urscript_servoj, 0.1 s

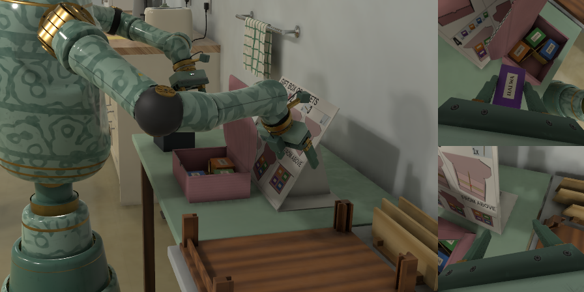R joints 55 58 -58 97 -127 60 -15, 569 -285 943, 50 33 -80, 55 -84 0, 88. L joints 77 64 -89 120 -114 57 -25, 433 186 951, 21 -49 -85, -90 -44 3, 55. Torso joints 359. Base. Camera 41 -1600 1412, 24 92 -30, 97 -24 1
servoj([0.9619, 1.0048, -1.0158, 1.6948, -2.2212, 1.0469, -0.2705]) # right
rq_move(50) # right
servoj([1.3392, 1.1161, -1.5564, 2.0907, -1.9936, 0.9892, -0.4286]) # left
rq_move(127) # left
set_torso([0.359])
set_base([0.000, 0.000, 0.0000])

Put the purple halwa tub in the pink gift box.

servoj([1.3520, 1.0047, -1.5871, 2.0995, -1.9629, 0.9942, -0.4938]) # left
rq_move(150) # left
set_base([0.000, 0.000, -0.0001])
